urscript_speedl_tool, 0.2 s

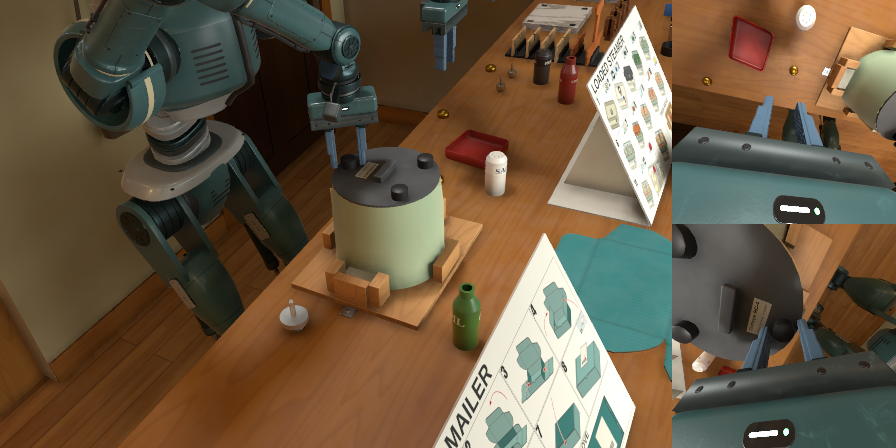R -35 571 953, 0 100 0, -100 0 -7, 38. L 164 506 1183, -1 100 1, -50 1 -86, 30. Base. Camera 761, -6 60 80, 100 10 0

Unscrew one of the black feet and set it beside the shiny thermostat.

speedl(in_tool([0.000, 0.000, -0.003, 0.00, 0.00, -0.33]), a=5) # right
rq_move(255) # right
speedl(in_tool([0.000, 0.000, 0.000, 0.00, 0.00, 0.00]), a=5) # left
rq_move(185) # left
set_base([0.000, 0.000, 0.00])
